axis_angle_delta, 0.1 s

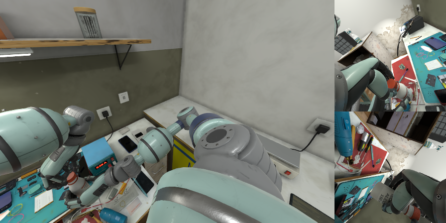R 477 -66 165, 94 22 -27, -27 95 -17, 41, tips 16 16 124, 21 73 125, 4 71 125, -13 68 121. L 482 -67 250, -1 1 -100, 6 -100 -1, 24, tips 15 -26 124, 24 -64 126, 6 -65 126, -10 -42 57. Camera 96 -76 653, 42 -71 -56, -85 -52 1

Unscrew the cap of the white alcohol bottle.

right position: 0.0 0.0 0.0; rotation: -0.82 -0.51 0.25 0.1; gripper: 2.6; thumb: -0.1 3.0 -0.8; index: -0.1 -1.7 -0.4; middle: 0.0 -0.8 -0.2; ring: 0.1 -0.5 -0.1
left position: 0.0 0.0 0.9; gripper: 0.9; thumb: 0.2 -1.9 -0.6; index: -0.2 1.2 -0.3; middle: 0.0 0.9 -0.3; ring: 0.0 0.1 0.1
